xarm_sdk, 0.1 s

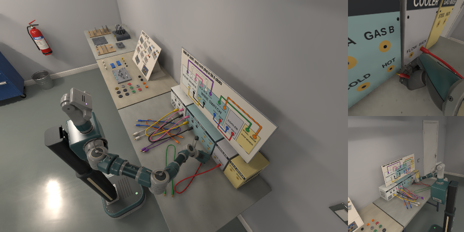R 714 -315 864, 49 24 -84, 49 -87 3, 3, tips 18 33 124, 16 57 125, 6 44 69, -10 40 61, -21 40 55. Base. Camera 222 -700 1979, 32 57 -76, 88 -48 1
arm.set_servo_cartesian([714.3, -314.9, 863.5, 177.7, -33.3, 30.4])
arm.set_gripper_position(24)
arm.move_thumb(18.4, 32.8, 124.3)
arm.move_index(15.9, 57.3, 125.4)
arm.move_middle(6.1, 43.6, 68.8)
arm.move_ring(-9.8, 40.3, 60.6)
arm.move_little(-20.7, 39.9, 55.1)
base.move(0.0, 0.0, 0.0)

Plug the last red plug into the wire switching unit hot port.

arm.set_servo_cartesian([713.4, -316.8, 864.2, 177.8, -33.0, 30.3])
arm.set_gripper_position(0)
arm.move_thumb(21.1, 72.3, 102.8)
arm.move_index(24.4, 19.9, 102.6)
arm.move_middle(6.0, 43.6, 66.6)
arm.move_ring(-9.8, 40.3, 58.4)
arm.move_little(-20.1, 40.2, 54.5)
base.move(0.1, 0.0, 0.0)
